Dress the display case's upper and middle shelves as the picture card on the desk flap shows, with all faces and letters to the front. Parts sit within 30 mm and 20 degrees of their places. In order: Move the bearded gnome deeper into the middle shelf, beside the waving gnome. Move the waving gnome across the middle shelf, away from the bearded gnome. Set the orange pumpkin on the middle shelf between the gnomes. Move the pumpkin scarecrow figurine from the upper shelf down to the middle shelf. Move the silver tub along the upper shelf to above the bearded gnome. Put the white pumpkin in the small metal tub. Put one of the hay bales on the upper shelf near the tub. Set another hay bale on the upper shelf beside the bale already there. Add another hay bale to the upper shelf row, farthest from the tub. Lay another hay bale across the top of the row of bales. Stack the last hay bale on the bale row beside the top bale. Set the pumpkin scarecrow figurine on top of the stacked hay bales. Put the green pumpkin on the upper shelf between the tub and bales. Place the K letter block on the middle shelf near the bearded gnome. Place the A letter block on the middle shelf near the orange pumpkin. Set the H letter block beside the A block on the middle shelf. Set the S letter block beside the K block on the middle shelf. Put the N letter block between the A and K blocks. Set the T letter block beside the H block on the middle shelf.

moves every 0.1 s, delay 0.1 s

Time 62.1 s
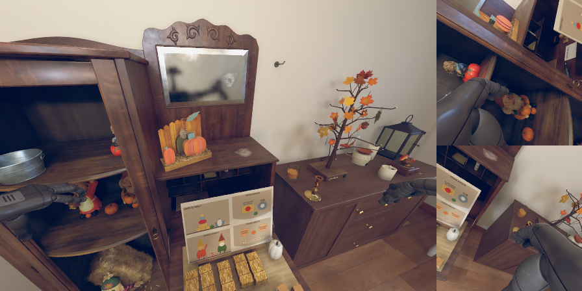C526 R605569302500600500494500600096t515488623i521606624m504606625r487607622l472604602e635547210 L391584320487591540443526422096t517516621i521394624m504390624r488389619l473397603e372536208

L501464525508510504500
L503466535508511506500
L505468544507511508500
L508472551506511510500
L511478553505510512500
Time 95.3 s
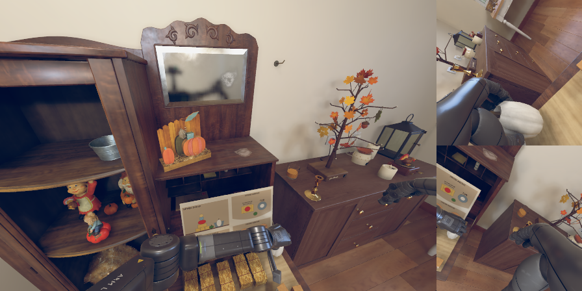C526 R605569301500600500494500600096t515488623i521606624m504606625r487607622l472604602e634547210 L563665344508593537403516480047t515484624i521420625m503423625r487428622l473426609e462606302

hold
L496488500
L493476500499501499500
L483463500498502498500
L473457499496503498500
L463454498496503498500e457476519
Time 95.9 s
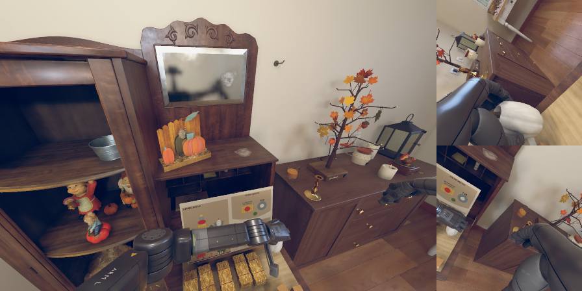C526 R605569301500600500494500600096t515488623i521606624m504606625r487607622l472604602e634547210 L559655344510593535403517481047t515484624i521420625m503423625r487428622l473426609e457603305

L458454498496504498500
L455456497496504498500
L453457497495504498500
L452459496495503497500
L451460496496503497500
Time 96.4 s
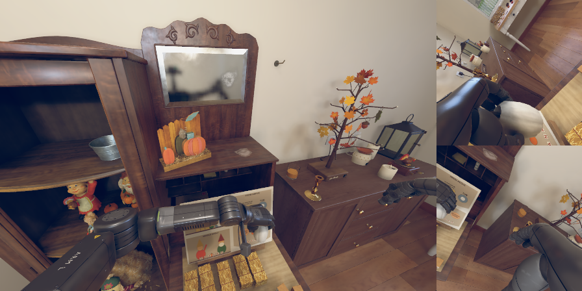C526 R605569301500600500494500600096t515488623i521606624m504606625r487607622l472604602e635547209 L537632343516595528403520486047t515484624i521420625m503423625r487428622l473426609e429590311

L450460496496503497500
L450461496497504497500
L450461495497503497500
L449461495497503497500
L449461495498502497500
